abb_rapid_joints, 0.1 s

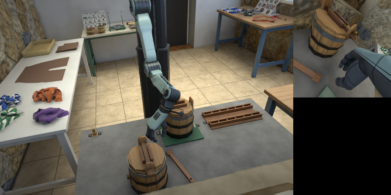R joints -34 21 76 -32 -91 77, 596 228 100, -7 5 -100, 70 -71 -8, 36, tips 20 29 149, 30 83 150, 8 84 150, -13 48 80. Torso joints 759. Base. Camera 1387 477 935, -78 -29 -56, -30 95 -8
MoveAbsJ [-33.9,20.6,75.8,-31.7,-90.8,77.2], vmax, fine, tool0;
g_MoveTo 35.6;
Set_thumb [19.7,28.8,148.6];
Set_index [30.4,83.4,149.7];
Set_middle [8.0,83.6,149.5];
Set_ring [-13.4,48.5,80.0];
Set_torso [759.4];
Set_base [0.0,0.0,0.0];

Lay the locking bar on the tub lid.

MoveAbsJ [-33.8,21.0,75.0,-31.7,-90.4,77.2], vmax, fine, tool0;
Set_thumb [19.8,29.1,148.0];
Set_middle [8.0,83.1,149.7];
Set_ring [-13.4,48.5,80.1];
Set_base [7.4,0.1,1.0];
